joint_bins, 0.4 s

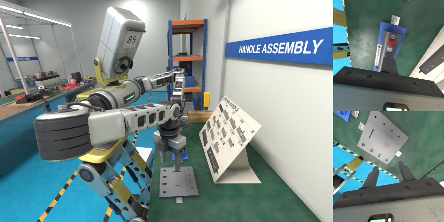R joints 113 55 -111 126 -81 80 5, 349 -200 141, 0 0 -100, 89 -46 0, 56. L joints 103 43 -116 131 86 -71 11, 313 142 71, 1 0 -100, 97 25 1, 0. Torso joints 335. Base. Camera 466 -655 524, -25 90 -35, 97 25 -4

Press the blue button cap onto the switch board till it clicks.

129 129 128 130 128 128 129 130 136 131 134 132 139 122 127 0 128 128 128 128
